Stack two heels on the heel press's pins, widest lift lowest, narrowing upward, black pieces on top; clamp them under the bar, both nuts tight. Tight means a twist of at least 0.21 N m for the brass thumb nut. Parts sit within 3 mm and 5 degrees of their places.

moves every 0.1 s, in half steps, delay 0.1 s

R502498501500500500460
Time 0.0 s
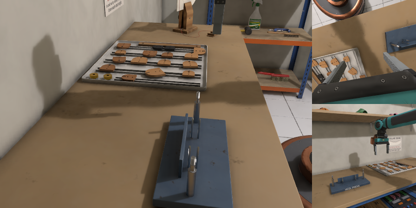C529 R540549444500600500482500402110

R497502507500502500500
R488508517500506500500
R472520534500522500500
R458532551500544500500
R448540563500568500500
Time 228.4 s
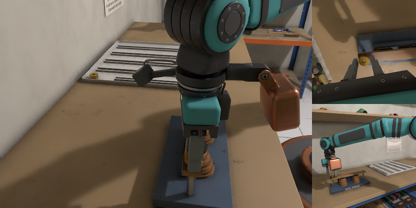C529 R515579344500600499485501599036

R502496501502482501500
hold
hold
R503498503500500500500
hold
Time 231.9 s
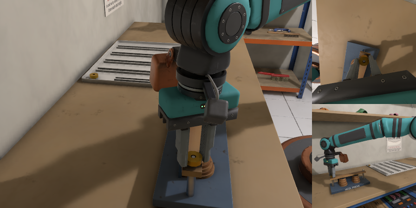C529 R515579344500600499401499489029

R502496501501646498500
R502496501501638498500
R501496503500600500500
hold
hold
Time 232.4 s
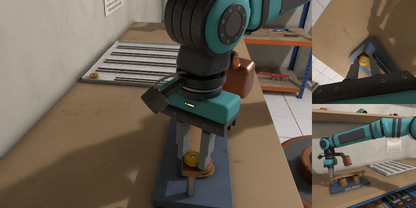C529 R515579344500600500425500566029

R502496501500504500500
hold
hold
hold
R501496503500454500510
R501496503500408500507
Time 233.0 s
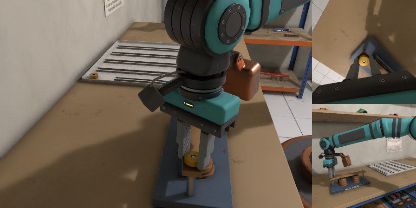C529 R515579344500600500424500565037

R501496503500370500500
R504498502500358500500
R504498502500356500500
R504498502500356500500
R502496501500354500500
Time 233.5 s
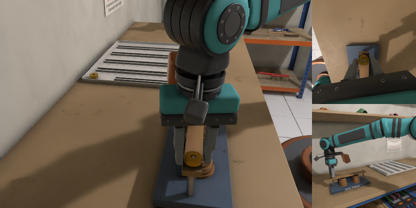C529 R515579344500600500403500475036

R502496501500354500500
R502496501499354502500
R504496502497356501500
R504496502497356501500
R502496501500356500500
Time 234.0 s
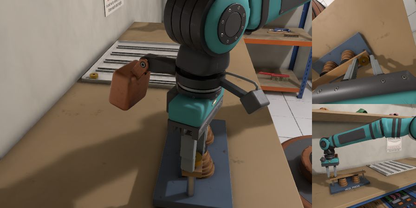C529 R515579344500600500472500404036

R502498501500354500500
R502498501500354500500
R501498503498354499500
R501496503498356499500
R501496503498356499500
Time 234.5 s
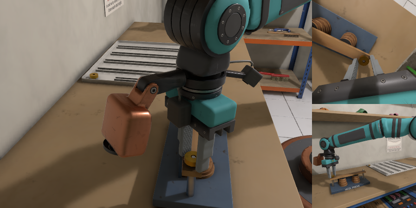C529 R515579344500600500568500426036

R504496502500356500500
R504496502500354500500
R504496502500354500500
R502498501498356499500
R501498503498356499500
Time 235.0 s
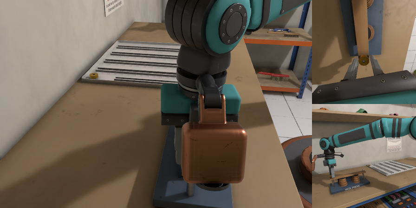C529 R515579344500600500598500520036

R501498503500356500500
R501496503500354500500
R502496501500354500500
R502496501501354498500
R502496501500356500500
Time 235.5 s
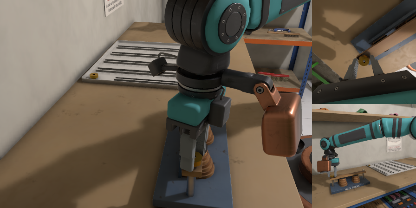C529 R515579344500600500533500594036

R502496501500364500500
R502496501500402500500
R502498501502444501500
R502498501
hold
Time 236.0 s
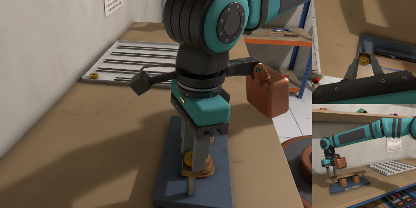C529 R515579344500600500470500595036

hold
hold
R504496502500548500484
R504496502500592500500
R504498502500630500500
R504498502500642500500
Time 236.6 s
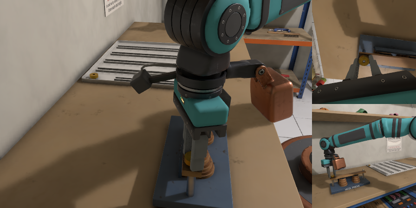C529 R515579344500600501498499600029

R502498501498646499500
R502496501498646499500
R502496501499646502500
R502496501499644502500
R502496501499646502500
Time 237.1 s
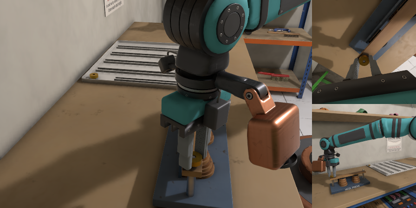C529 R515579344500600500584500554029

R502498501499646502500
R502498501499646502500
R502498501499644502500
R502498501499644502500
R502498501499644502500
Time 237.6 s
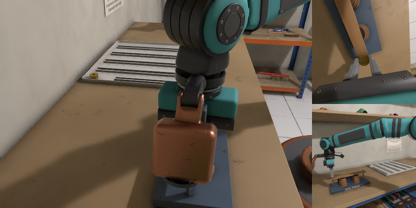C529 R515580344501600500590500455029

R502498501501646503500
R502498501502646501500
R502498501502646501500
R502496501502646501500
R501496503502644501500
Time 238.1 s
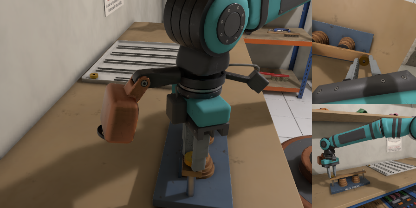C529 R515580344500600500508500400029

R501496503502644501500
R501498503502644501500
R501498503502646501500
R501498503502646501500
R501498503500646500500
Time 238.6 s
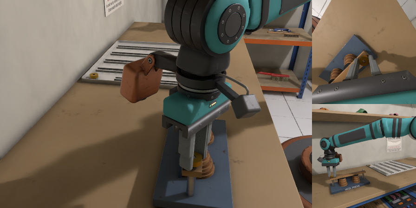C529 R515580344500600500419500442029

R501498503500646500500
R501498503500646500500
R501498503501644498500
R501496503501638498500
R501496503500600500500
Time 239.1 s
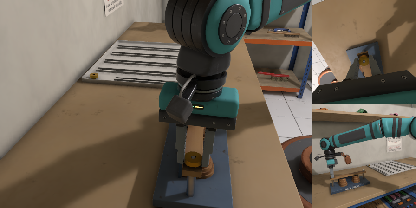C529 R515580344500600500408500540029

hold
hold
R501496503500504500500
hold
hold
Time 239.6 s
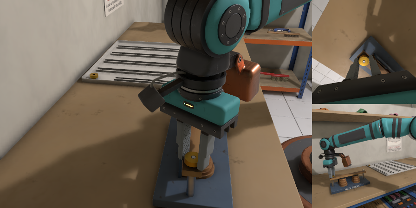C529 R515580344500600500427500568029

R501496503500454500510
R501496503500408500507
R503496503500368500500
R504498502500356500500
R504498500500354500500
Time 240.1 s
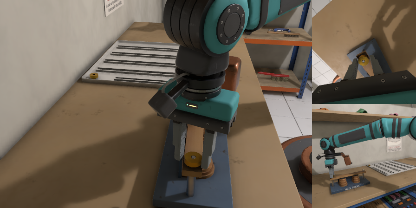C529 R515580344500600500403500526036

R503498499500354500500
R502496501500354500500
R502496501500356500500
R503496503499356502500
R504496502499356502500
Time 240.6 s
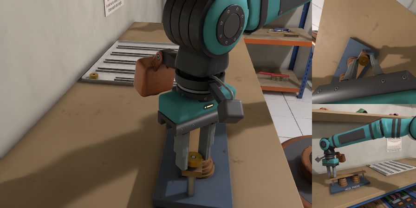C529 R515580344501600500428501431036

R504496502499354502500
R502496501500354500500
R501498503500354500500
R501498503498356499500
R501496503498356499500
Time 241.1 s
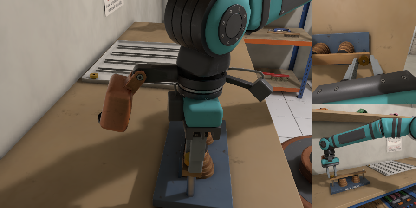C529 R515580344500600501523501403036

R502496501498356499500
R502496501500356500500
R502498501500354500500
R502496501500354500500
R502496501498354499500
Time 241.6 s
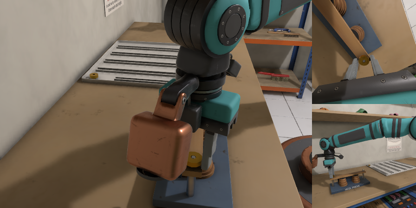C529 R515580344500600501595500469036

R504496502498356499500
R503498503498356499500
R503498503500356500500
R501496503500354500500
R502496501500354500500
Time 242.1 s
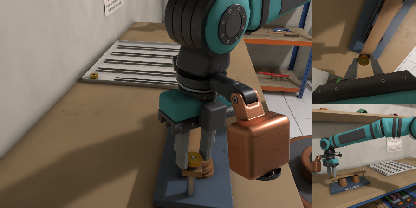C529 R515580344500600500576500565036

R502496501500354500500
R502498501502356501500
R502498501502364501500
R502496501502402501500
R502496501501444498500
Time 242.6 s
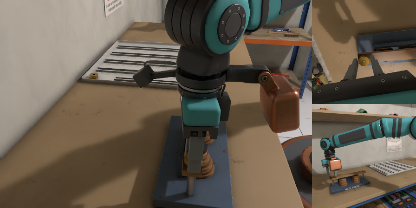C529 R515580344500600500485500599036

hold
R502498501500496500500
hold
hold
hold
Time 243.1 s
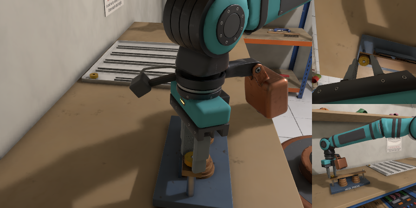C529 R515580344500600500470500595036

R504496502500546500484
R504496502500592500500
R504496502500630500500
R502496501500642500500
R502496501500644500500
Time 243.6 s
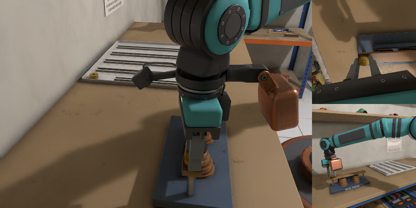C529 R515580344500600500518500598027

R502496501500646500490
R502496501500646500500
R502496501500646500500
R502496501500644500500
R502496501500644500500
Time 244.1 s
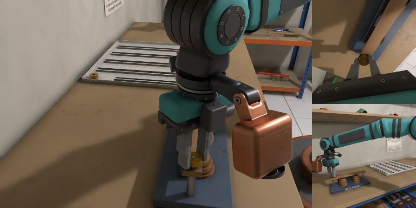C529 R515580344500600500594500535027

R502496501500644500500
R502496501500646500500
R502496501500646500500
R502496501500646500500
R502496501500644500500
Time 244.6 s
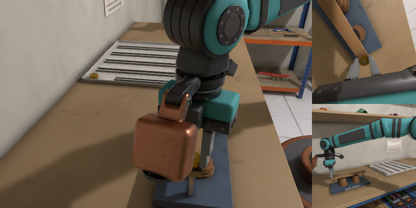C529 R515580344500600500578500438027

R502496501500644500500
R502496501502644501500
R502496501502646501500
R502496501502646501500
R502496501502646501500
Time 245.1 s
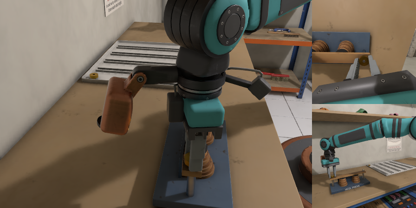C529 R515580344500600500487500401027

R501496503502644501500
R501496503500644500500
R501496503500644500500
R501496503500646500500
R502496501500646500500
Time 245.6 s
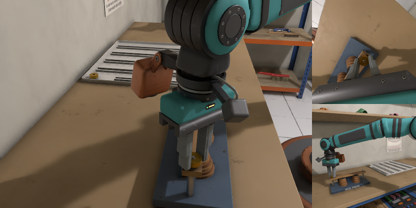C529 R515580344500600500409500459027

R502496501501646498500
R502496501501646498500
R502496501500638500500
R501496503500600500500
hold
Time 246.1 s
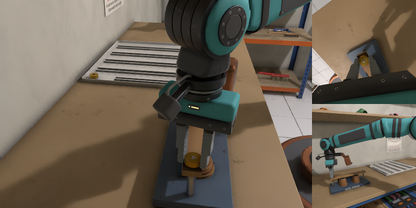C529 R515580344500600500417500556027

hold
hold
hold
hold
R502496501500456500510
R502496501500412500509
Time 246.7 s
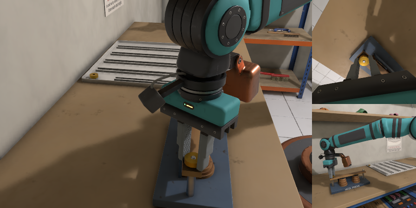C529 R515580344500600500426500568027

R502496501500376500500
R504498502500364500500
R504496502500362500500
R504496502500360500500
R502496501500360500500
